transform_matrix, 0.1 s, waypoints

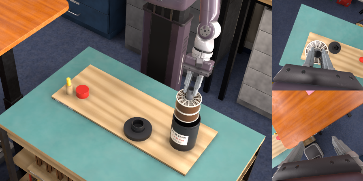R 239 -462 1184, 38 -6 -92, -37 -92 -9, 94. L 469 461 1105, 40 6 -91, 15 -99 0, 24. Base. Camera 1538 908 2212, -60 -38 -70, -57 82 5
right matrix: 0.846 -0.372 0.381 0.239 -0.378 -0.924 -0.060 -0.462 0.375 -0.093 -0.922 1.184; gripper: 0.094
left matrix: 0.902 0.153 0.404 0.469 0.140 -0.988 0.062 0.461 0.409 0.000 -0.913 1.105; gripper: 0.024
base: 0.000 0.000 0.000

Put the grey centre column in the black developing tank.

right matrix: 0.846 -0.372 0.382 0.238 -0.378 -0.924 -0.060 -0.462 0.375 -0.093 -0.922 1.184
left matrix: 0.901 0.154 0.406 0.472 0.140 -0.988 0.065 0.468 0.411 -0.002 -0.912 1.083; gripper: 0.013
base: 0.000 0.000 0.001
